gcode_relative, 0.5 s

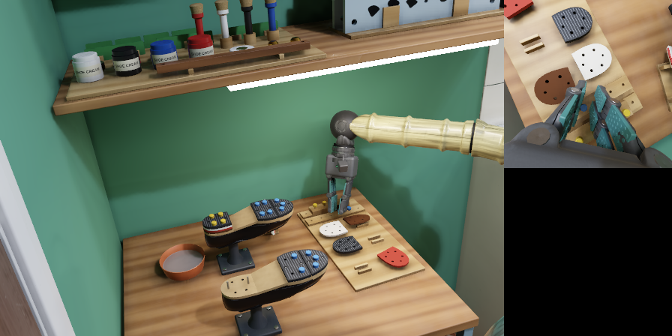R 838 -23 49, -28 25 -93, 67 74 0, 18. Base. Camera -201 464 792, 86 -20 -46, -28 -96 -10

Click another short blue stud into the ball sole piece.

G91 G1 X0.2 Y-0.5 Z0.2 A0.0 B0.0 C0.0 S0.0
